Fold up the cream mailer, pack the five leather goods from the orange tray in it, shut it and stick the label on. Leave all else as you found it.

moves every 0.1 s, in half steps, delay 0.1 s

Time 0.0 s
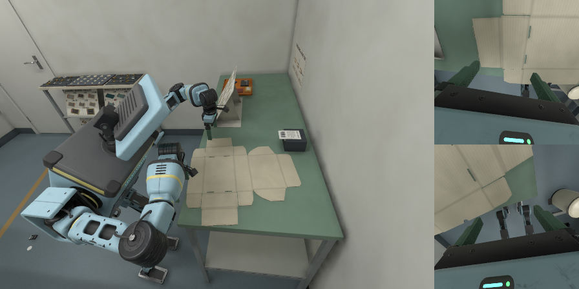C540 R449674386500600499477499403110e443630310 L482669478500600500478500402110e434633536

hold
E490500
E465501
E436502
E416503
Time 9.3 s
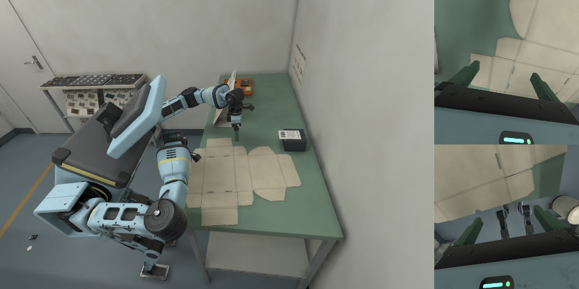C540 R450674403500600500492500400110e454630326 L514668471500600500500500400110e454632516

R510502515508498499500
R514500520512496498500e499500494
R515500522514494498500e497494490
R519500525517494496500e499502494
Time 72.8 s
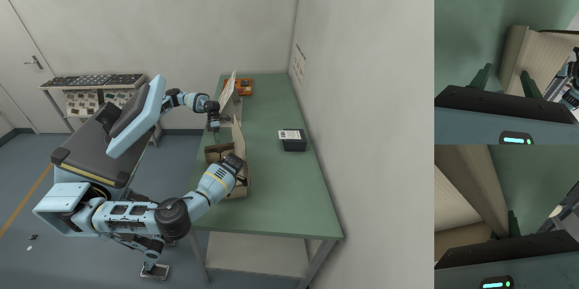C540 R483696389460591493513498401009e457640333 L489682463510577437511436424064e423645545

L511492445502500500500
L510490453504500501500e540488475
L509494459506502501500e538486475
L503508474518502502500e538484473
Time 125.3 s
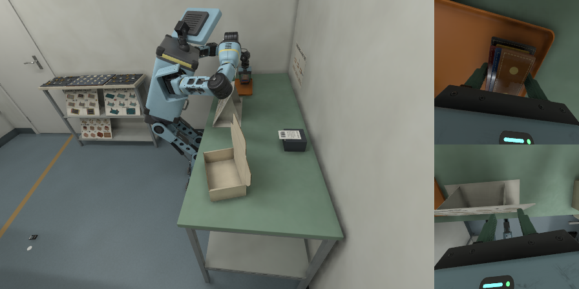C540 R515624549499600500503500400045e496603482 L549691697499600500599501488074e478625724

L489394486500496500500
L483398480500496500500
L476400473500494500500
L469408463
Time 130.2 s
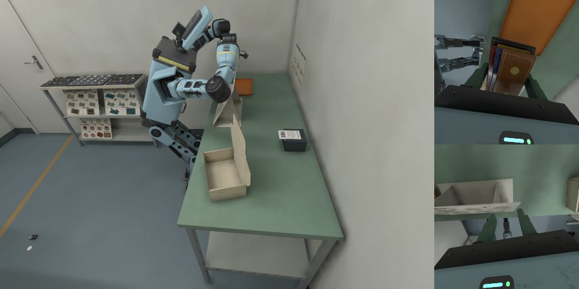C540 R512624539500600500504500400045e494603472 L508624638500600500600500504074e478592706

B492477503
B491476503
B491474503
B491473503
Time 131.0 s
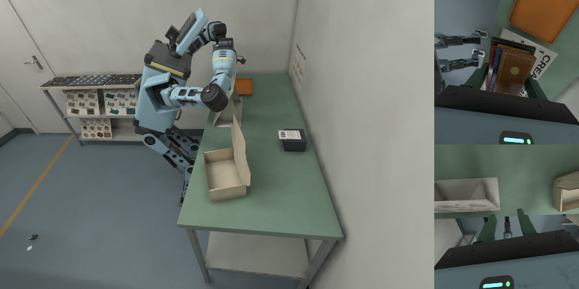C540 R507624518500600500506500400045e490603451 L500624618500600500600500506074e469592685

B488466504
B488465504
B488464504
B487463504
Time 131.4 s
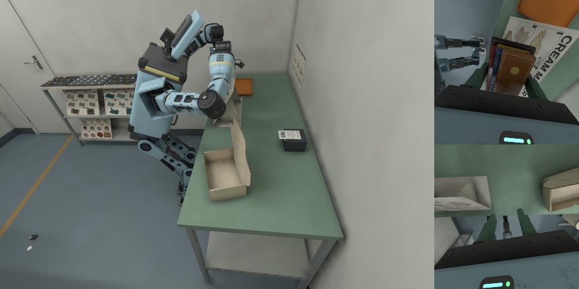C540 R503624504500600500507500400045e487603436 L496624604500600500600500507074e464592670

B487463505
B487462505
B487461505
B487461505
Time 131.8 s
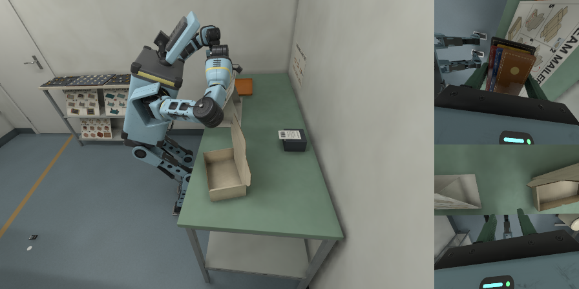C540 R500624491500600500508500400045e484603421 L491624590500600500600500508074e458592655

B487461505
B486460504
B486459504
B486459505
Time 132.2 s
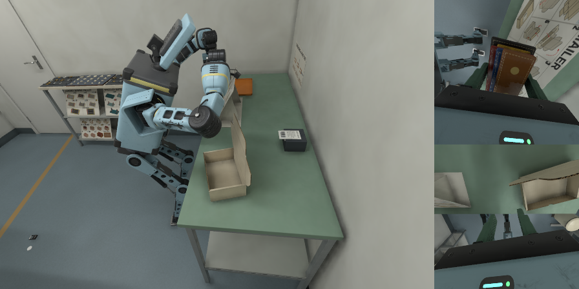C540 R496624475499600500510500400045e481603404 L486624574500600500600500510074e452592638

B486459505
B486460505
B486460505
B487460505
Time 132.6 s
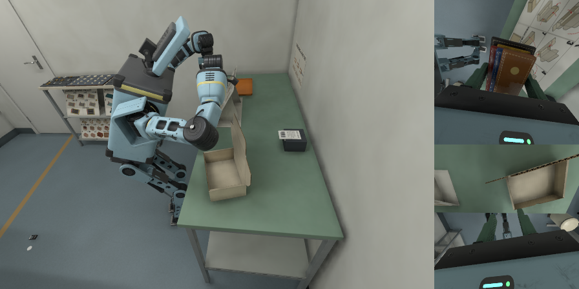C540 R492624455499600500511500401045e479603387 L480624555500600500599500511074e446592620

B487460505
B487461505
B486461505
B486461504
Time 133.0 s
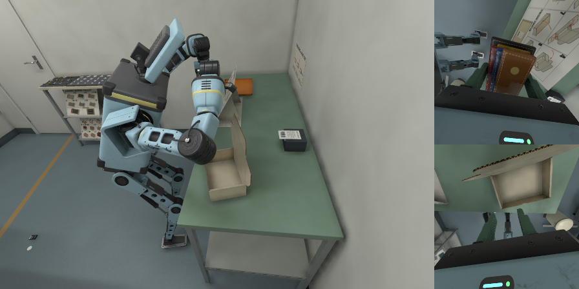C540 R489624439499600500513500401045e477603371 L476624538500600500599500513074e440592603

B487462504
B488463504
B488465505
B488466505
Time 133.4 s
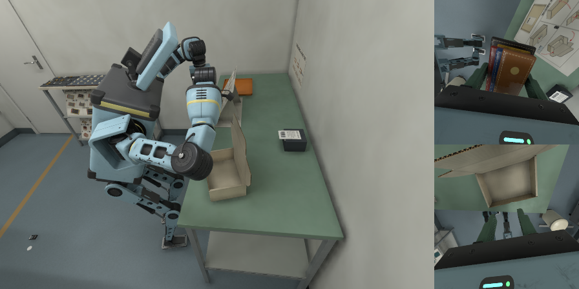C540 R486624423500600500514500401045e475603354 L471624522500600500599500514074e435592586

B489466504
B489467504
B489468504
B489470503
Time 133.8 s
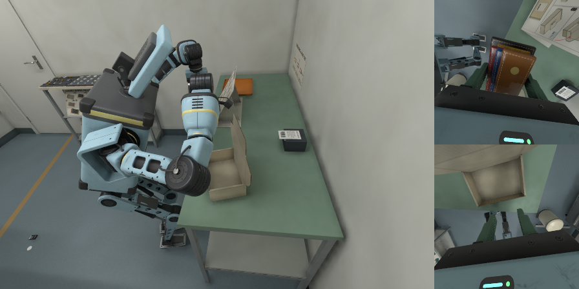C540 R483624409500600500515500401045e473603340 L468624508500600500599500515074e430592571

B490471503
B491472503
B491474504
B492476503
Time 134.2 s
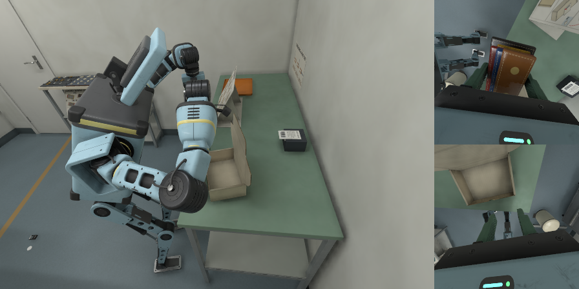C540 R481624397500600500516500401045e472603328 L465624495500600500599500516074e427592558

B492477503
B493478502
B493480502
B494482502
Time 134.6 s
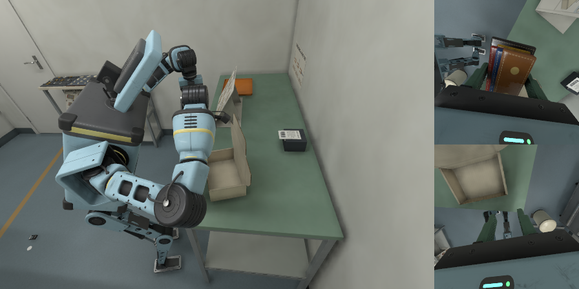C540 R480624387500600500517500402045e471603318 L462624485500600500598500517074e424592548

B494484502
B495486502
B496488502
B497490501
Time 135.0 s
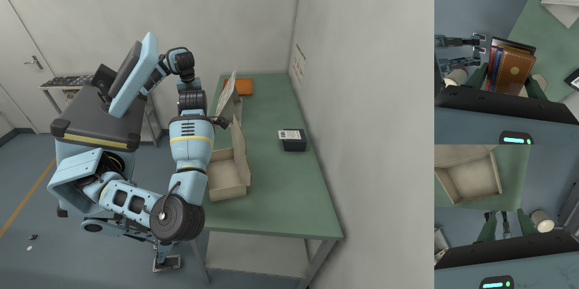C540 R479624380500600500518500402045e470603311 L461624478500600500598500518074e422592541

B497492501
B497493501
B498495501
B499497500
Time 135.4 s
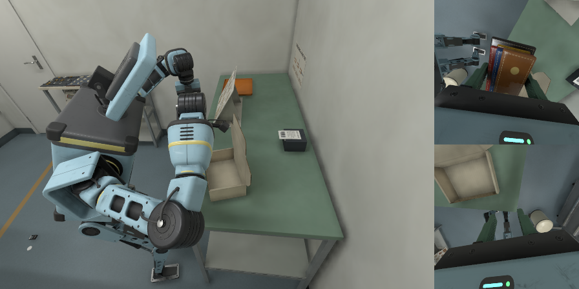C540 R479624376499600500518500402045e470603307 L460624475500600500598500518074e421592537

hold
hold
hold
hold
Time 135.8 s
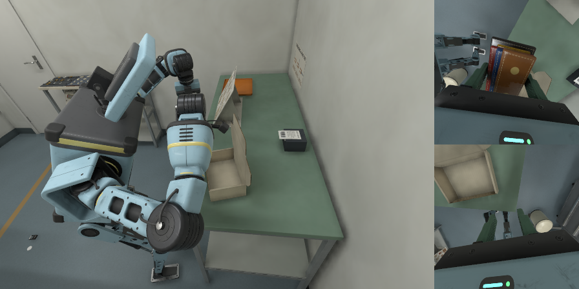C540 R478624375499600500518500402045e470603307 L460624474500600500598500518074e421592536

hold
R507504498506514502500e487490480 L519524466
R512510495513530505500e475484462 L540550432
R517512490515534506500e471484459 L548560418500502500500
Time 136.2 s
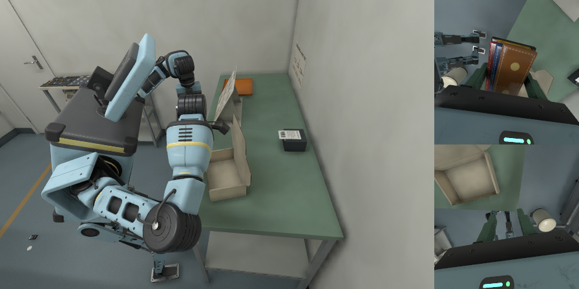C540 R479625376499600503511503401045e469602305 L462628469499600500598501518074e423593535

R517512490515534506500 L548556418
R514512493515534506500 L546558419
R514510493515534506500 L546558419500502500500
R517510492515534506500 L548556419
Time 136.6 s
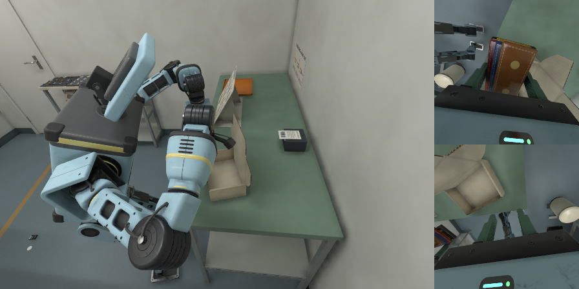C540 R483627373496599515484514402045e464602298 L473641451499600500598501517074e438596522

R517510490515536506500 L548558418
R517510492515536506500 L548558418499502498500
R516510494515534506500 L547558421e540522424
R516510494515534506500e476510473 L549566438
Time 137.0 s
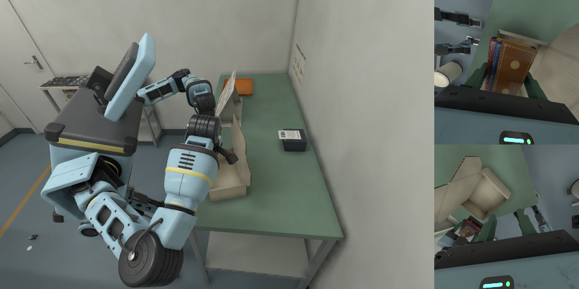C540 R486630372498596527458524412045e460606292 L483654433499600500599501516074e450602505

R517510492515532504500e478514474 L548574457e513518466
R512506495512524503500 L539562479e514536469
R507506496507516504500 L526540494
R504500499504508501500 L514520502
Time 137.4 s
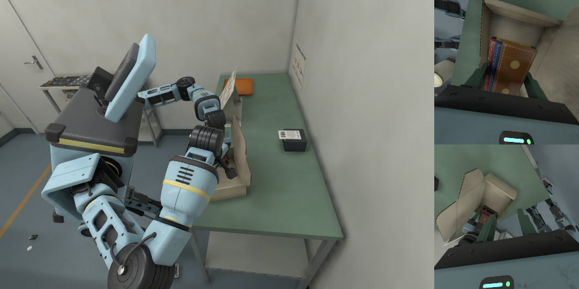C540 R489632370501593536441529425045e455608287 L491667425500600500599500516074e455608493

L503510503
R500500500
hold
hold
hold
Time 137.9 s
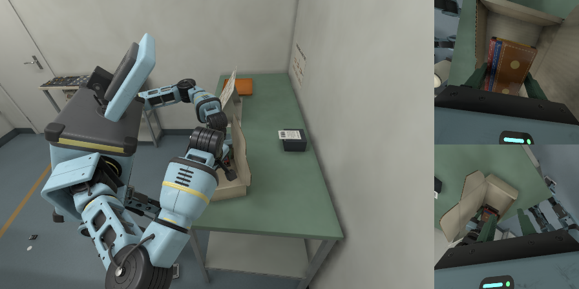C540 R490632370502593537438530427045e455609286 L493670425500600500599500516074e455611493

hold
hold
L502498501
hold
L500498500
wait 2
L498538499500502500500
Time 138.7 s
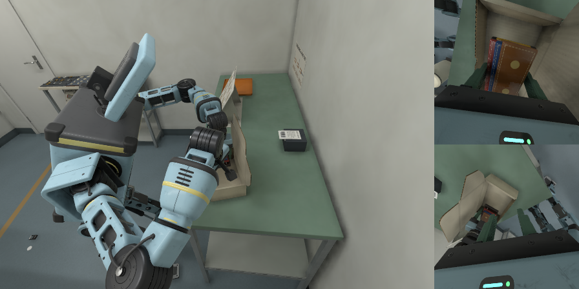C540 R490632370502593537439530427045e455609286 L493670425500600500599500516074e455611493

L496576499
R499500502 L494594498
L498588499
L498576499
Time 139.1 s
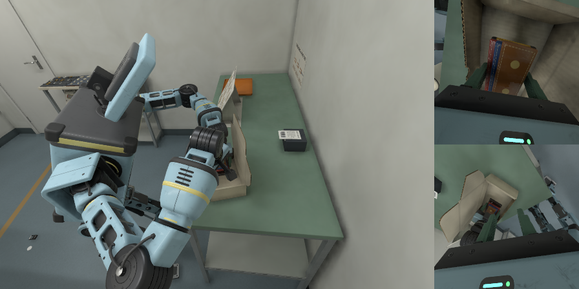C540 R490632370502593537439530427045e455609286 L492686425500600500599500515074e455618492

L501560498
L501544498
L500530500
L498516501
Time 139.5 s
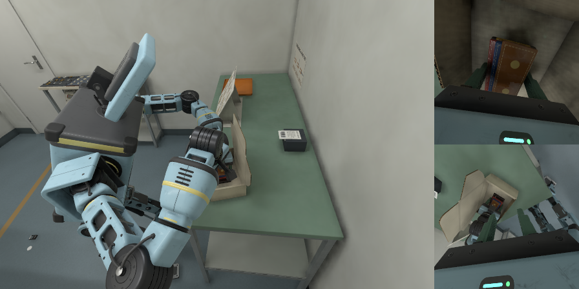C540 R490632370502593537439530427045e455609286 L492698425500600500599500515074e455626491

hold
hold
hold
L500504500499500502511
hold
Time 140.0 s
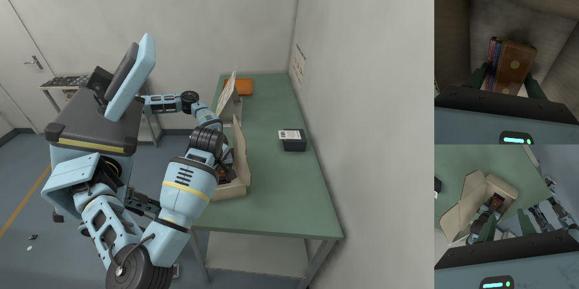C540 R490632370502593537439530427045e455609286 L492699425500600500599500515076e455627491

hold
hold
R507504498504508501500 L499482502
R516510496509522504500 L499444502
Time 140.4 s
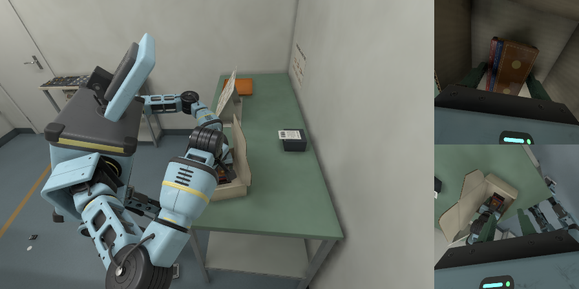C540 R490632370502593537438530428045e455609286 L492699425500600500599500515085e455627491

R522514493513530505500 L499412502
R523514491515532506500 L495404505
R525514492515534506500 L491414512499496498500e494448523
R524514494515534506500 L488430522493488494500e485454544
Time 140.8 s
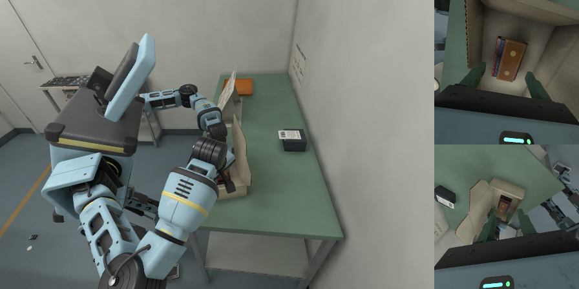C540 R494635368507589545422534447045e451611283 L491680426500600500599500515085e455618493

R524516494515532506500 L486446531488482491500e476470562
R525514492513532505500 L482460537487478488500
R525514492513534505500 L479468540485476486500
R525516492515534504500 L478470544483476485500
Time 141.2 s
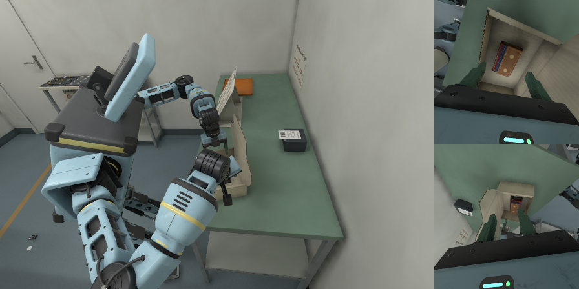C540 R500638367516584552410534471045e447613279 L488669433509599492595494529085e451611505

R523516491515532504500 L478470546483476487500
R523514491515532506500 L480470546485474488500
R525514492515532506500 L488472546485474486500
R525516490515534506500 L496476547485476486500
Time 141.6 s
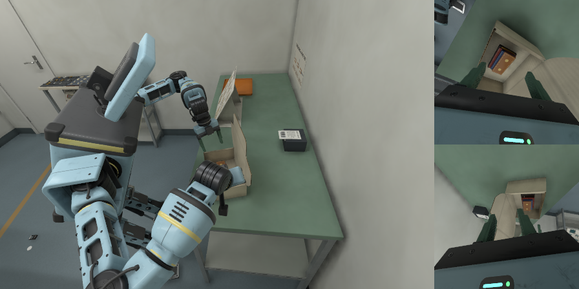C540 R505641365526579556405532499045e443615277 L484663443522596482587489548085e441610522

R525514490515534506500 L504480547483476487500
R525514490513532505500 L514482549483476487500
R525516490513532505500 L524486550485474486500
R525516490515532506500 L533488550485474486500
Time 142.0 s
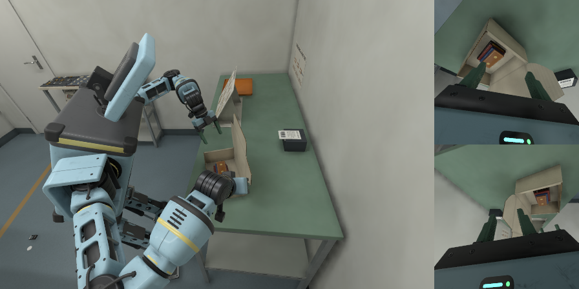C540 R510645363537574556407527526045e440617275 L486658454536590476575487565085e430611534

R525516490515532506500 L536488551483476485500
R525514492515534506500 L538488553483476485500e460510527
R524514496515534506500 L538488553485474486500e463506523
R525512500513534505500 L538488551485474486500e468508519
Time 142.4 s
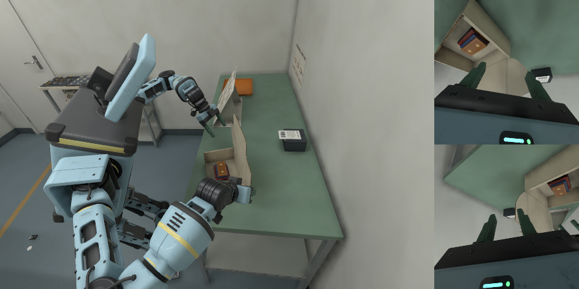C540 R515648361546570554414520548045e438618274 L493656464549583473562489578085e420614541

R526508505513532505500 L538488551483476485500
R525510508515532506500 L538490553483476485500
R526506513515534504500 L537486555484474483500
R523508514515534506500 L537488555483474485500
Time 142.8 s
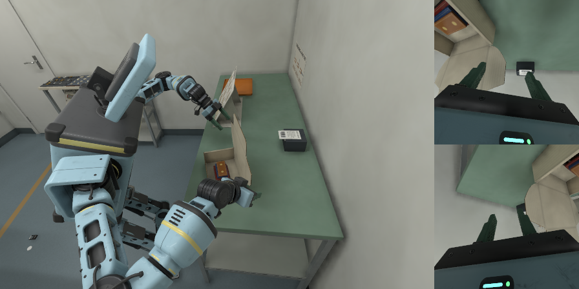C540 R521650362558566548431508571045e441620275 L502653477564573475543494590085e413616545

R519506513513528505500e523500516 L532488545487480488500
R514504510508520502500 L523492531492486492500
R509502504504512501500 L512496518495490495500
L504498507
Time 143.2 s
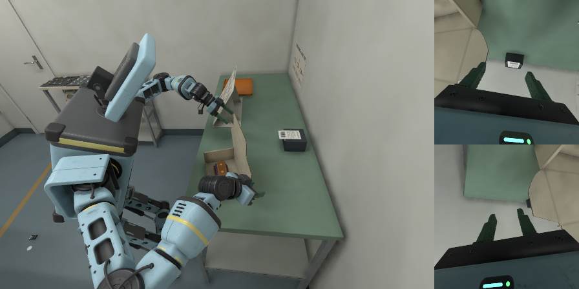C540 R525651365564564542445501583045e445621278 L508651485573565478529499596085e409619547

L501500502
hold
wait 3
L500500500500500500460
hold
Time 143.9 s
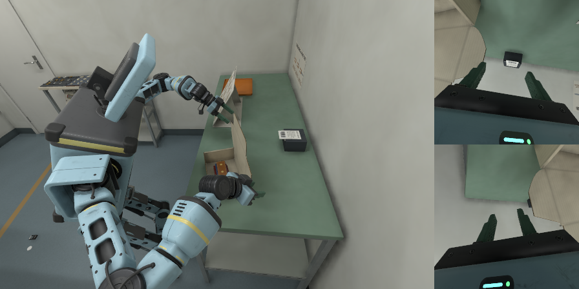C540 R525651365564564542446500584045e446621279 L509651486573565479528500596085e409619547

hold
hold
hold
hold
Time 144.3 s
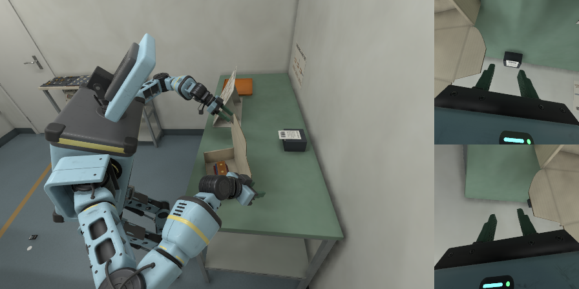C540 R525651365564564542446500584045e446621279 L509651486573565479528500596045e409619547

R503502505 L505502497
R521518524 L526518486
R536534543 L544532474499498498500
R523528545 L531526467e536508482
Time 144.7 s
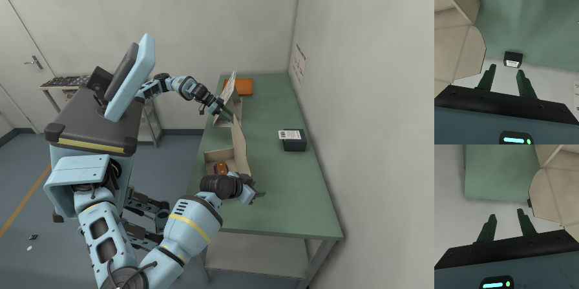C540 R527653367564564542446500584045e448622280 L511652485573565479528500596045e411620546

R495510534 L502510468
R477498519 L484496475
R475498508 L479498484
R475500508 L479500484
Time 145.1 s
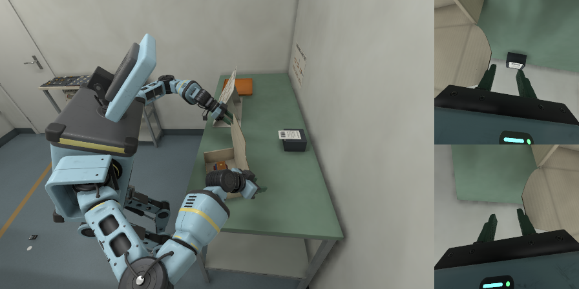C540 R528656374564564541446500584044e453624285 L513656479574564479527500596044e416621543

R473500509 L478500482
R468498512 L473498478
R465498516 L470498474
R464500520 L473498470
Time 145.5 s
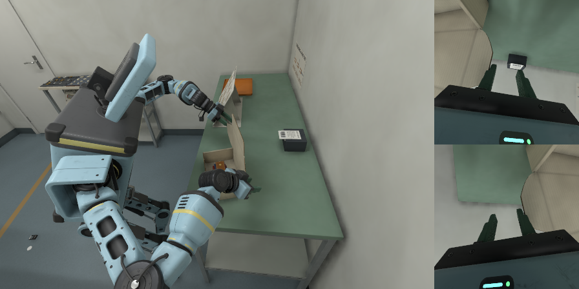C540 R524656374565564541446500584043e451624283 L509656478574564480527500596043e414622544

R466500518 L475500471
R470500521500496500500 L477500469500504500500
R475500525502490501500 L483500469500510500500
R482500522502482499500e497494497 L491500471499518498500
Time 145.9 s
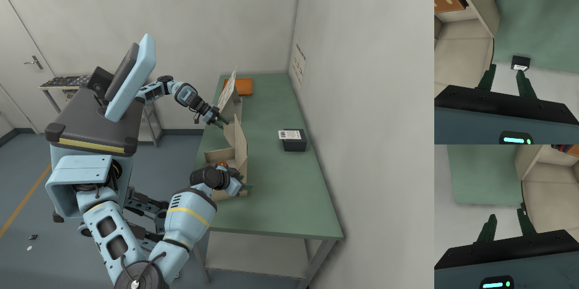C540 R517656377564564542445500584045e451625283 L503655472574564479528500596045e415622544

R491500520503476497500 L498500477497524495500
R497500518503472495500 L503500482497530495500
R499502518505468495500 L505502483497532495500
R499502518505468495500 L506500483497532495500e498490501
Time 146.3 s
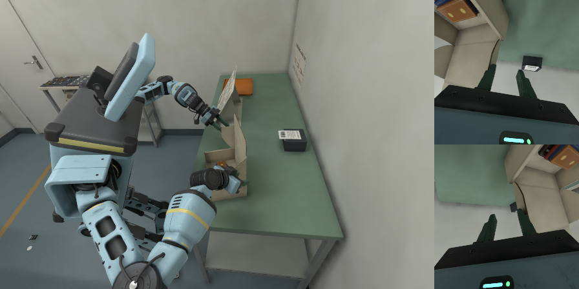C540 R513656382557562554432500573045e450624282 L502656466571561465544500590045e413623545

R501500519505468497500 L507500481495532495500e499488502
R503500519505466497500 L509500482495534495500
R503500521505462495500 L508500484495536495500
R503500519507462496500 L510500484495536495500
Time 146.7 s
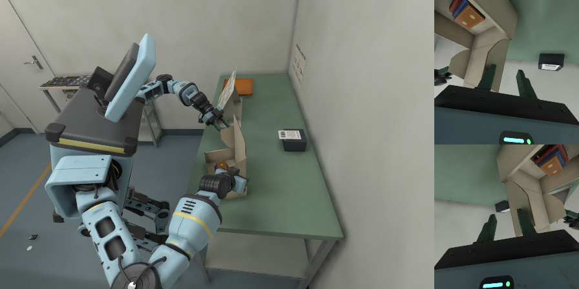C540 R514656386546558567418499557045e450624282 L503656463564558449562500578045e413621545

R503500519507464498500 L511500482495536495500
R503500521507464498500 L509500482493538494500
R501500521507462498500 L509500482493538496500
R501500521507462498500 L509500482493538496500
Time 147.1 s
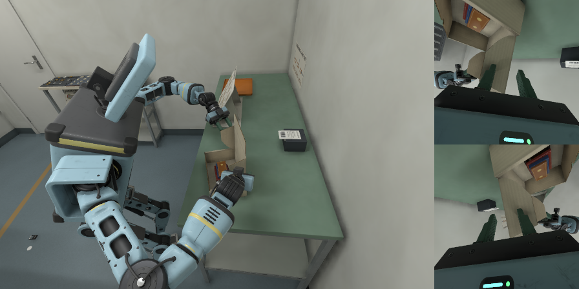C540 R515656390524553581404499529045e453627285 L505656459547553429583500555045e417625543

R501500521507462498500e528520534 L509500482493536496500
R501502519506466500500 L506500483495534497500
R499502520506468500500 L506500483495532497500
R493502533504472499500 L506502469496526499500
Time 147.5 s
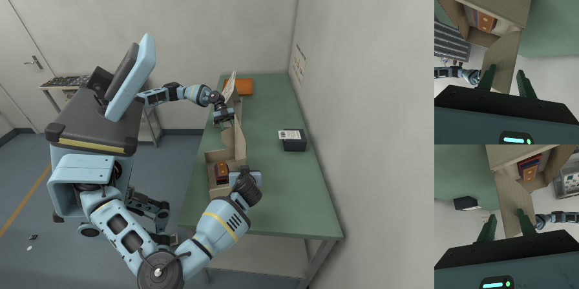C540 R515656394501549587400500502045e459632292 L507656455527548416595500531045e424632537

R488502546502480501500 L504502452500520500500
R484502552500488500500 L504502445
R486500546498496499500 L501502455500504500500
R489500528 L499502473
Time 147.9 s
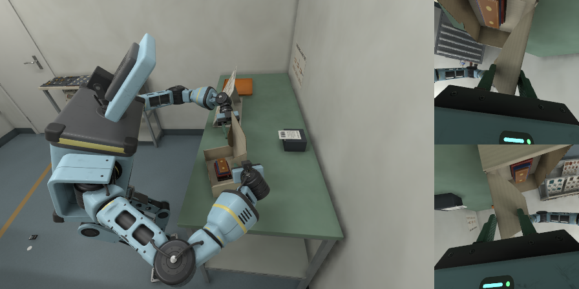C540 R514657402488546588401500486045e465635300 L508656447514547413599500516045e431634530

R488500522
hold
hold
hold
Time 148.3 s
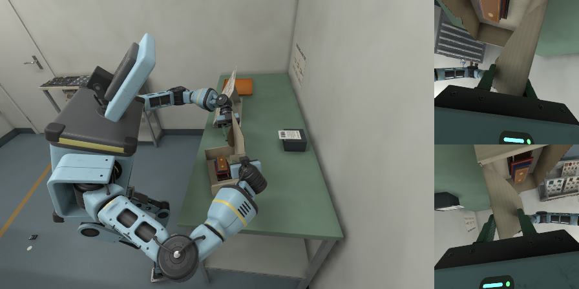C540 R513657406488547587401500486045e466635302 L508656444513546412599501515045e432635529

R499502518500500500460 L504500499502500499490
R500500533500500500460 L510500501502500499490
R506500533500500500460 L510502501502500501490
R510500523500500500490 L510502501502500501490
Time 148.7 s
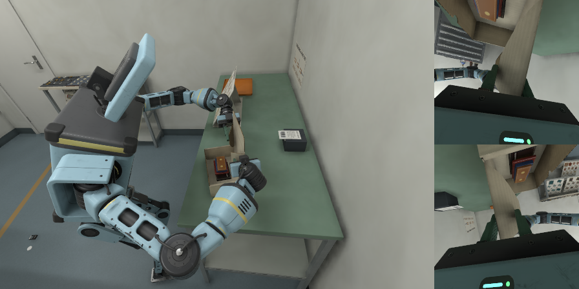C540 R513657409487547587401500486028e468635304 L509656443514546412599500516036e433634528

R513500514500500500493 L512502501502500501490
R515500506500502500482 L512502501502500501490
R508500502501500496500 L508500500503498497490
R502500501502500492500 L500500500504500493491
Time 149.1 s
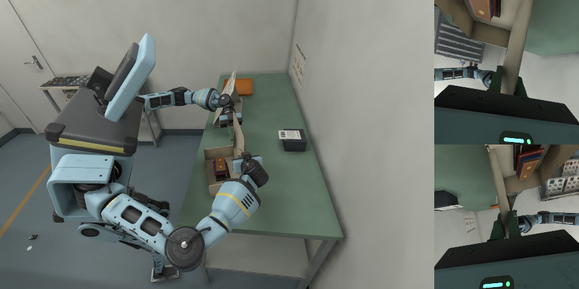C540 R515657413487547587401499486009e470635308 L511656444514546412599500515018e435635526

R500500500 L498500499502500494493
L500502500501498498494
L500500500500498500494
R502500501500504500500 L500500500502498501494
